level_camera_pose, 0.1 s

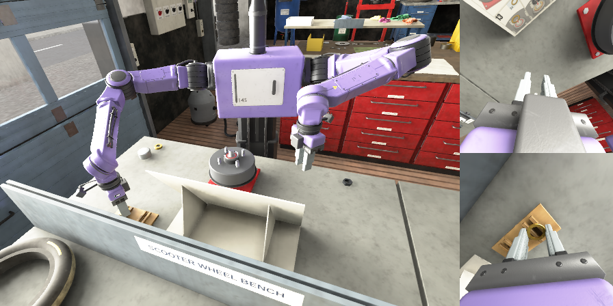R -422 639 572, 0 100 0, -62 0 78, 37. L 202 489 595, 0 100 0, -40 0 92, 25. Base. Camera 672, -4 59 81, 100 7 0
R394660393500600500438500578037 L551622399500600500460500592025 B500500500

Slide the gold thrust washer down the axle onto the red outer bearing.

R397651394500600500438500579027
